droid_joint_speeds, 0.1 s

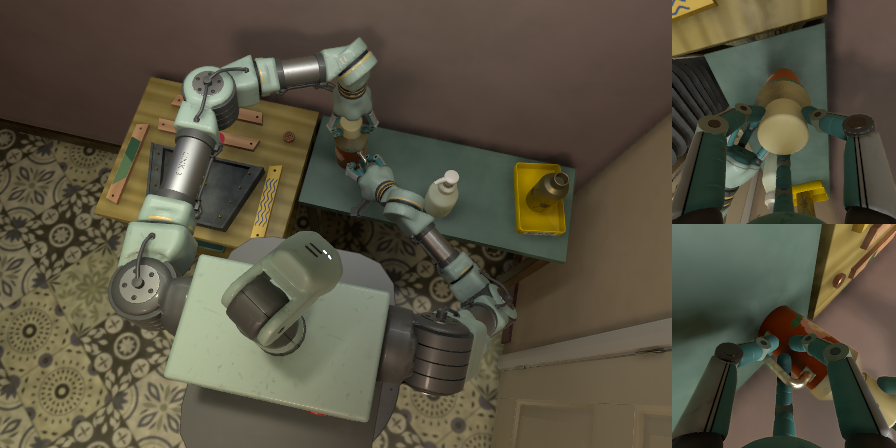R joints 21 27 -49 109 37 -58 35, 507 -29 61, 60 52 -60, 50 34 80, 16, tips 0 -16 147, 13 8 147, -14 8 147. L joints 85 8 -95 70 -123 99 48, 562 3 174, 0 -1 -100, 96 27 0, 46, tips 0 30 145, 27 -16 146, -27 -16 145. Torso joints 351. Base. Camera -32 -98 1238, 30 8 -95, 20 -98 -1

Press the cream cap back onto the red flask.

[0.01, 0.00, 0.00, -0.02, 0.01, 0.01, -0.01, 0.89, 0.000, 0.000, 0.000, 0.000, 0.000, 0.000, 0.000, 0.000, 0.000, -0.07, -0.01, -0.02, -0.05, -0.02, -0.06, 0.00, 0.78, 0.000, 0.000, 0.000, 0.000, 0.000, 0.000, 0.000, 0.000, 0.000, 0.000, 0.000, 0.000, 0.00]
